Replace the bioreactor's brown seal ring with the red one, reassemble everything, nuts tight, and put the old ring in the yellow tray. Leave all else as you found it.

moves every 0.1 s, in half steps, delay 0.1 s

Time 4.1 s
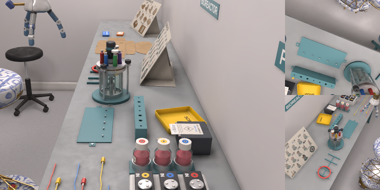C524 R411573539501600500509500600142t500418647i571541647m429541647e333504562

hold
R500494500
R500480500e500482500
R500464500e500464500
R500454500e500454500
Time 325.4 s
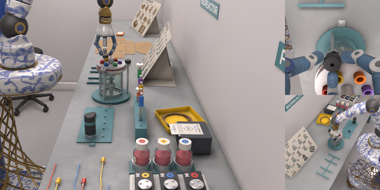C524 R460616631500600500596500473031t500476647i520512646m479512647e400502611

R498500499500388500500
R500500500500388500500
R501498498499388502500
R500498500499388502500
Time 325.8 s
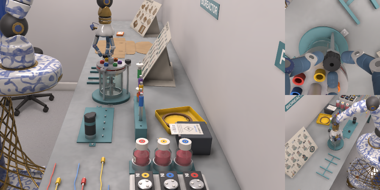C524 R460616631500600499585500553031t500476647i520512646m479512647e402501607

R500500500502386501500
R500500500502388501500e505500487
R501500498500388500500
R500500500499386502500
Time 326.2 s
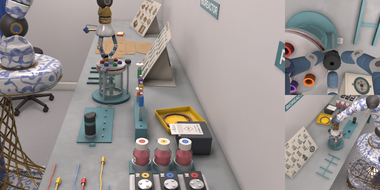C524 R460616631501600500518500598031t500476647i520512646m479512647e403501604

R498500499499388502500
R500500500502388501500
R500500500502388501500
R500500500500386500500
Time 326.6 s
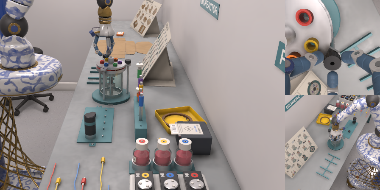C524 R460616631500600500440500580031t500476647i520512646m479512647e406501600

R500500500500388500500
R500498500500386500500
R501498498500388500500
R500500500502398501500e507502488
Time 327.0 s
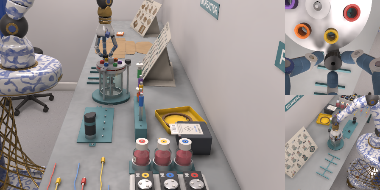C524 R460616631501600500400501509031t500476647i520512646m479512647e408502595

R500500500502414501500
R500500500500442500500
R499500497500474500500
R498500499500494500500
